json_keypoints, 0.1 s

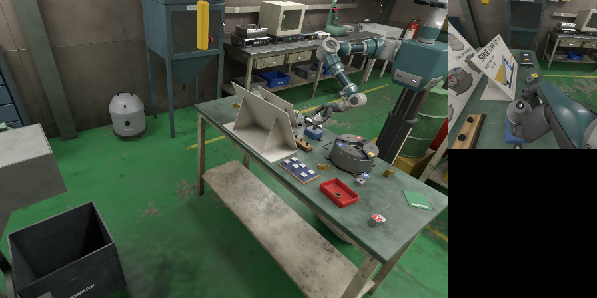R 464 -157 928, 51 -12 -85, -22 -98 0, 48, tips 18 14 124, 24 77 125, 6 77 125, -10 43 56, -22 42 51. Base. Camera 1586 724 1618, -42 -70 -58, -88 47 6
{"arm": {"points": [403.0, -143.0, 1030.4, 471.9, -124.1, 928.3, 457.0, -190.0, 928.3], "thumb": [17.7, 14.4, 124.2], "index": [23.6, 77.2, 125.3], "middle": [6.2, 76.6, 125.2], "ring": [-9.9, 42.8, 55.7], "little": [-22.1, 42.0, 51.0]}, "base": [0.0, 0.0, 0.000]}

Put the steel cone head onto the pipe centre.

{"arm": {"points": [402.2, -149.3, 1025.2, 467.8, -130.9, 923.0, 461.5, -183.0, 923.0], "thumb": [17.2, 47.3, 115.8], "index": [21.8, 59.9, 121.6], "middle": [5.6, 59.9, 120.4], "ring": [-10.0, 43.0, 55.3], "little": [-21.7, 42.1, 51.1]}}
